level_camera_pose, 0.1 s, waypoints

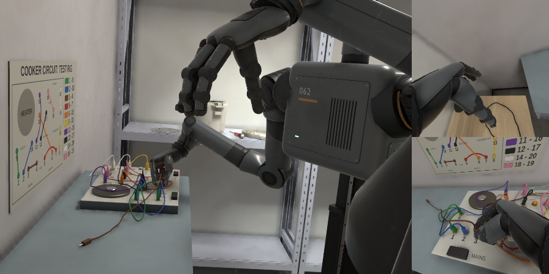R -123 404 1357, 6 74 -67, -99 11 3, 0, tips 16 36 124, 24 56 126, 6 45 63, -14 43 56. L 30 51 562, 0 100 0, 84 0 55, 96, tips 17 13 122, 29 -106 123, 6 -107 125, -18 -107 121. Base. Camera 468, 1 17 99, 100 -8 0
R469601589506574433401511503000t500500500i500500500m500500500r500500500 L507513391500600500584500555096t500500500i500500500m500500500r500500500 B500500500

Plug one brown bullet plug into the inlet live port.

R469601589506574433401512503001t504513496i499486495m500500501r500499500 L507513390
